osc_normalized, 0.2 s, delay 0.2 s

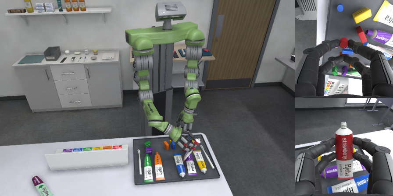R 594 -122 146, 61 65 -45, 77 -62 15, 30, tips 18 -22 146, 18 24 146, -18 27 146, -18 -25 146. L 444 -98 116, -1 -19 -98, 100 -8 0, 12, tips 18 13 146, 18 -15 146, -18 -6 142, -18 5 143. Base. Camera 1247 -691 1005, -77 34 -55, 41 91 -1

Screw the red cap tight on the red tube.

[0.021, -0.046, 0.017, 0.000, 0.000, 0.000, 0.77, 0.000, 0.000, 0.000, 0.000, 0.000, 0.000, 0.000, 0.000, 0.000, 0.000, 0.000, 0.000, 0.046, -0.023, 0.076, -0.130, 0.249, 0.585, 0.99, 0.000, 0.000, 0.000, 0.000, 0.000, 0.000, 0.000, 0.000, 0.000, 0.000, 0.000, 0.000, 0.000, 0.000, 0.000]
